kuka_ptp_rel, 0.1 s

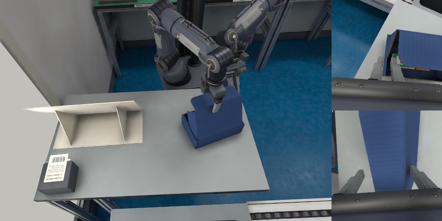R joints -31 23 -11 78 -13 89 -72, 452 -127 200, -6 0 -100, 100 8 -6, 100. L joints -26 18 30 110 -60 64 87, 416 11 177, 60 6 -80, 13 -99 2, 16. Torso joints 430. Base. Camera 946 -422 891, -58 13 -81, 26 96 -4

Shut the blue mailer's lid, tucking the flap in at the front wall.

R: GRIP(100.0)
L: PTP_REL {A1 2.48, A2 -4.49, A3 -0.58, A4 2.17, A5 2.35, A6 -1.79, A7 -4.06}
